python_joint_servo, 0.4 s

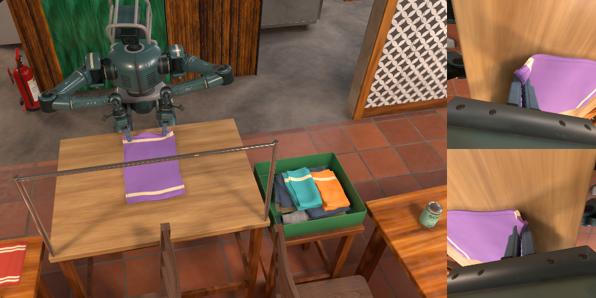R joints 93 42 -96 133 68 -77 3, 383 -86 826, 35 17 -92, -93 0 -36, 5. L joints 103 41 -105 133 71 -70 4, 380 89 829, 34 -16 -93, 94 -1 35, 4. Torso joints 254. Base. Camera 1986 23 2242, -70 16 -69, 21 98 1
right.servo_j([1.622, 0.727, -1.671, 2.316, 1.179, -1.339, 0.045])
right.gripper.move(0.005)
left.servo_j([1.795, 0.714, -1.832, 2.321, 1.245, -1.227, 0.071])
left.gripper.move(0.004)
torso.move(0.254)
base.move(0.000, 0.000, 0.000)

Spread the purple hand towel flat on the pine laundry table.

right.servo_j([1.620, 0.728, -1.672, 2.318, 1.179, -1.338, 0.046])
right.gripper.move(0.000)
left.servo_j([1.793, 0.715, -1.829, 2.315, 1.261, -1.226, 0.062])
left.gripper.move(0.002)
